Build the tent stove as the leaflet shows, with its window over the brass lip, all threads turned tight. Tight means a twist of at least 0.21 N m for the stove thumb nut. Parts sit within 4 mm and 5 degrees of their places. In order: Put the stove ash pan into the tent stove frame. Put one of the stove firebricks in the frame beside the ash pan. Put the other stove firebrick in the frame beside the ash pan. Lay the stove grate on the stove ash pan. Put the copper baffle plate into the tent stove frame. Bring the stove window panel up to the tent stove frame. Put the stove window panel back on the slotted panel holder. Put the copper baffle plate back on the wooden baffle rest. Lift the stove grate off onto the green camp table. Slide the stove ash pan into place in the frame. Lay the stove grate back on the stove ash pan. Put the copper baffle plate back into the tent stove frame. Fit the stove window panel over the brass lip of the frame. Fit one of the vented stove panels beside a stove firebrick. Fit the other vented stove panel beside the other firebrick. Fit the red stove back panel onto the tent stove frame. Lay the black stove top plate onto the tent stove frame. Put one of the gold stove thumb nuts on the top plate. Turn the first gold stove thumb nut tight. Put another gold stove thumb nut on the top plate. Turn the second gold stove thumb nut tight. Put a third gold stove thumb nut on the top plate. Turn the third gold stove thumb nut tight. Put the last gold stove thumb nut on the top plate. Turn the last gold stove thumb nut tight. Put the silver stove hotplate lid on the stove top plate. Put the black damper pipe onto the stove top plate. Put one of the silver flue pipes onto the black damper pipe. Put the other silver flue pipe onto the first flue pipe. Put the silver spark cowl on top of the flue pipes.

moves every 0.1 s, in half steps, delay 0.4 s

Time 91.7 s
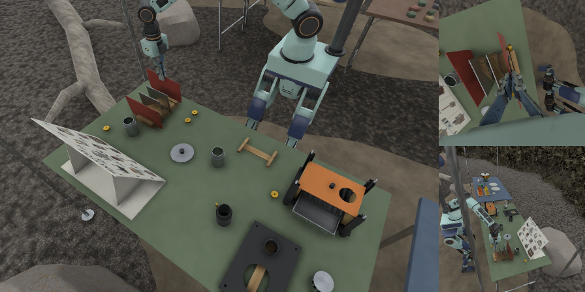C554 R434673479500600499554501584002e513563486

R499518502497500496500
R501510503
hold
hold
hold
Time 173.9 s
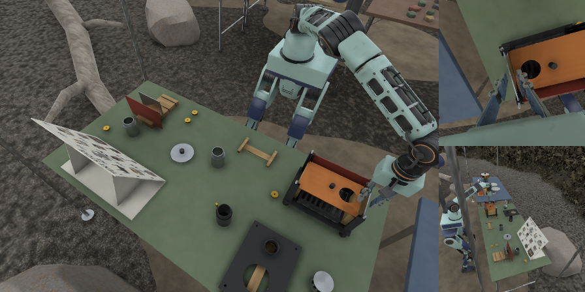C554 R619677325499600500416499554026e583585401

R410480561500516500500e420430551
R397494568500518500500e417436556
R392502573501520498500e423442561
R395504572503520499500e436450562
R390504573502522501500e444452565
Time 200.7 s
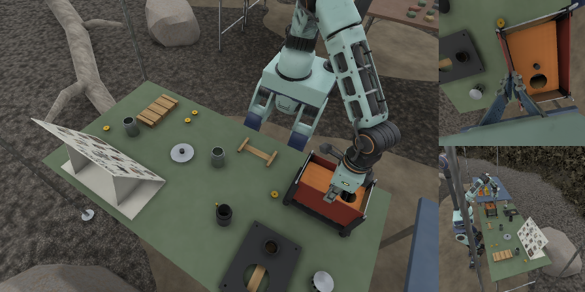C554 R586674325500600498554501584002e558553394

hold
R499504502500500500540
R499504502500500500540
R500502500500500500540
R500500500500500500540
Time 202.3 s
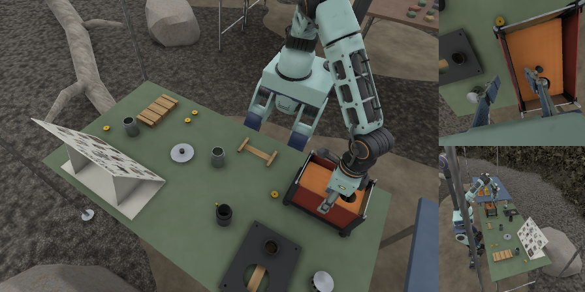C554 R586677325500600498554502584066e558555392

R409530432503500499500
R409546432
R413558434500498500500e467584456
R413564434e469592457
R418564437e479594458
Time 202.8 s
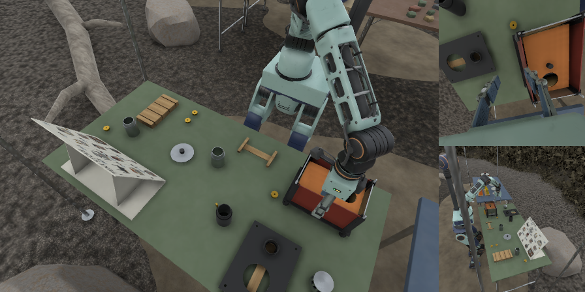C554 R575669317500600498554502584066e553557392

R423560440499500502500e491596461
R433552447e498596465
R448542457
R461530471
R474520480
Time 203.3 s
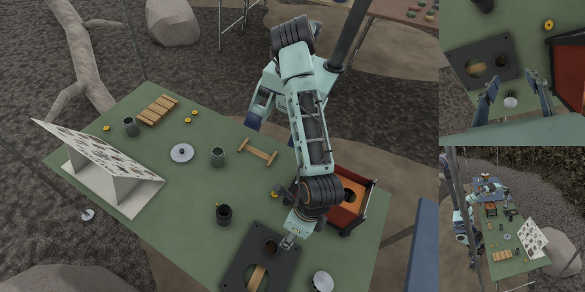C554 R551683299501600500554499584066e545580380

R488510489
hold
hold
hold
hold
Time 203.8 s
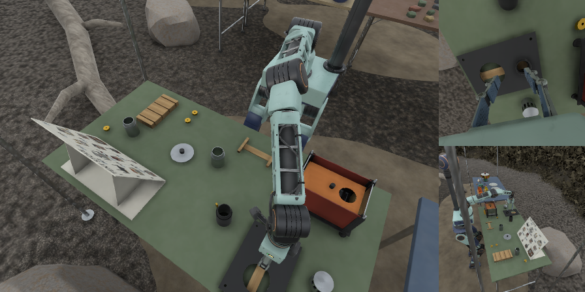C554 R538693289500600501554499584066e546601373

R503508499500498500500
R503520499500496500500
R503536499
R500546500
R502552501
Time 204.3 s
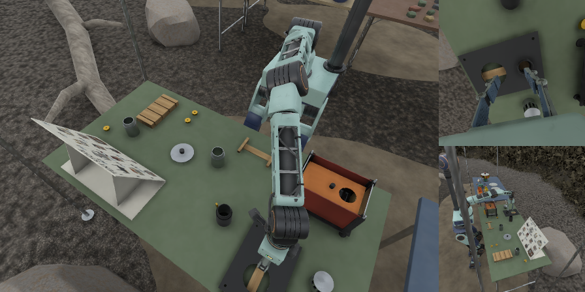C554 R538694289500600500554500584066e547602373

R500548500
R500538500
R500526500
R501512498
hold
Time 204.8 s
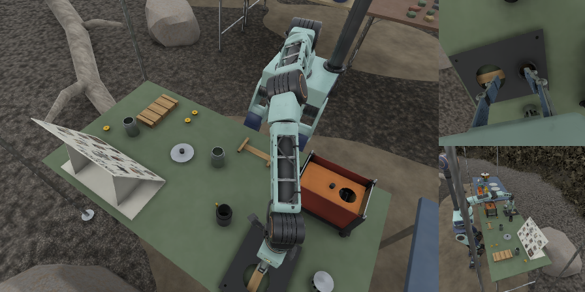C554 R538703289500600500552500585066e548608372

hold
hold
R499500502500500500467
hold
R500500500
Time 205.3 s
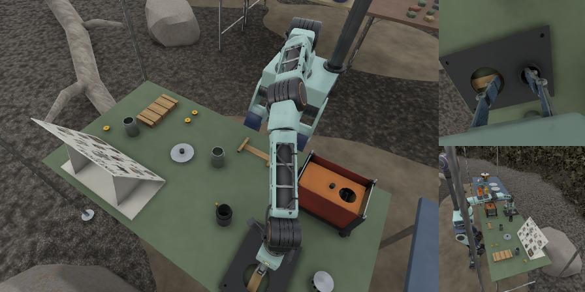C554 R538709289500600500552500585066e548613371

hold
hold
hold
R501490498
R501472498
R504444505498496499500
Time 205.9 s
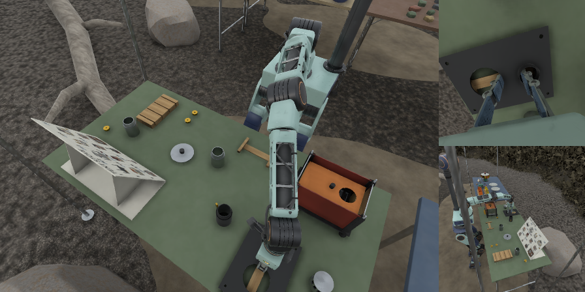C554 R538709289500600500552500585045e548613372

R512412511497488501500
R526386525497476501500
R540378536497460501500e479378536
R546376546498450499500
R547378552500446500500
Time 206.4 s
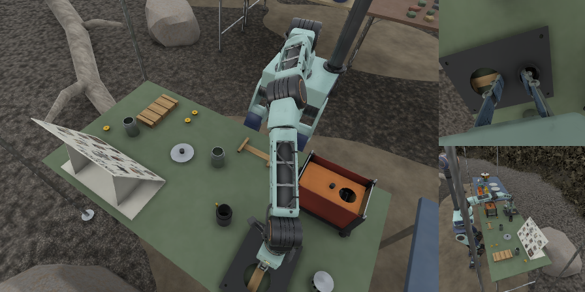C554 R539706289500600501551499586045e547608372

R550388551500442500500
R551406549500436500500
R557430559500432500500e492438545
R570452573500434500500e492440550
R584470586501438498500
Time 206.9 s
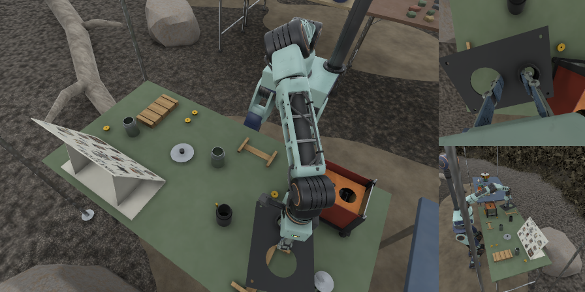C554 R548676300500600500515500599045e543577383

R591476593501438498500
R589480594501440498500
R590482592501444498500e511458540
R583488584501452498500e509470530
R569500570501462498500
